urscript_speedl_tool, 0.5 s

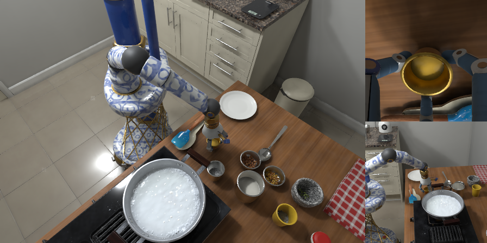R 130 932 533, 13 99 -4, -98 13 -12, 48, tips 0 -31 146, 29 17 146, -28 17 146. Camera 965, -1 82 58, 100 2 0

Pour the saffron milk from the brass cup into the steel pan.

speedl(in_tool([0.016, -0.015, -0.155, 0.00, 0.00, 0.00]), a=5)
rq_move(195)
set_thumb([0.000, 0.000, 0.000])
set_index([0.000, 0.000, 0.000])
set_middle([0.000, 0.000, 0.000])
